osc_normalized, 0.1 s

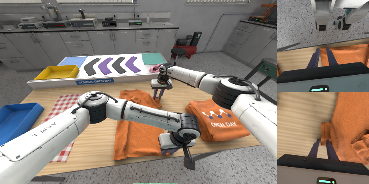R 613 -143 14, 3 5 -100, -10 99 5, 31. L 256 -143 14, -7 4 -100, -11 99 5, 30. Base. Head 0 46. Camera 149 0 551, 70 0 -72, 0 -100 0

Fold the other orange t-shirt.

[0.000, 0.000, 0.000, 0.000, 0.000, 0.000, 0.60, 0.000, 0.000, 0.000, 0.000, 0.000, 0.000, 0.60, 0.000, 0.000, 0.000, 0.000, 0.000]
